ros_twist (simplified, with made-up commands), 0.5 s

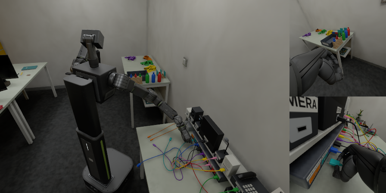R 255 -715 20, 23 -38 -90, -80 -60 5, 5, tips 12 26 90, 15 50 92, 5 38 53, -8 36 47, -18 35 43. L 420 304 262, 4 -50 -87, -100 -9 1, 4, tips 15 -27 91, 15 -51 92, 6 -36 62, -8 -34 56, -18 -33 50. Base. Camera -666 -812 980, 74 42 -53, 49 -87 1

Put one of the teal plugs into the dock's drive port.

right_twist: {linear: {x: 0.004, y: -0.004, z: 0.001}, angular: {x: 0.03, y: -0.03, z: -0.13}}
right_gripper: {position: 0.000}
right_thumb: {thumb_x: -0.002, thumb_y: 0.000, thumb_z: 0.002}
right_index: {index_x: 0.000, index_y: 0.000, index_z: 0.000}
right_middle: {middle_x: 0.000, middle_y: 0.000, middle_z: 0.000}
right_ring: {ring_x: 0.000, ring_y: 0.000, ring_z: 0.000}
right_little: {little_x: 0.000, little_y: 0.002, little_z: 0.000}
left_twist: {linear: {x: 0.000, y: 0.000, z: 0.000}, angular: {x: 0.00, y: 0.00, z: 0.00}}
left_gripper: {position: 0.004}
left_thumb: {thumb_x: 0.000, thumb_y: 0.000, thumb_z: 0.000}
left_index: {index_x: 0.000, index_y: 0.000, index_z: 0.000}
left_middle: {middle_x: 0.000, middle_y: 0.000, middle_z: 0.000}
left_ring: {ring_x: 0.000, ring_y: 0.000, ring_z: 0.000}
left_little: {little_x: 0.000, little_y: 0.000, little_z: 0.000}
cmd_vel: {linear: {x: 0.000, y: 0.000}, angular: {z: 0.000}}
